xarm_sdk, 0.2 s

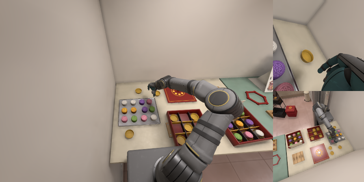R 567 -6 107, -1 1 -100, 92 39 0, 41, tips 13 3 104, 13 76 105, 5 37 62. Base. Head -5 48. Camera 19 152 732, 67 -5 -74, -8 -100 0
arm.set_servo_cartesian([566.6, -5.8, 107.5, -179.8, -0.6, 112.9])
arm.set_gripper_position(430)
arm.move_thumb(12.6, 2.9, 104.4)
arm.move_index(12.6, 75.6, 105.0)
arm.move_middle(5.3, 36.9, 62.2)
base.move(0.0, 0.0, 0.0)
head.move(-4.6, 47.6)

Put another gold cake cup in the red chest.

arm.set_servo_cartesian([618.1, 34.3, 97.1, -180.1, 0.1, 106.4])
arm.set_gripper_position(432)
arm.move_thumb(12.6, 3.0, 104.4)
arm.move_index(12.7, 76.2, 105.0)
arm.move_middle(5.3, 36.9, 62.3)
head.move(-4.7, 47.6)
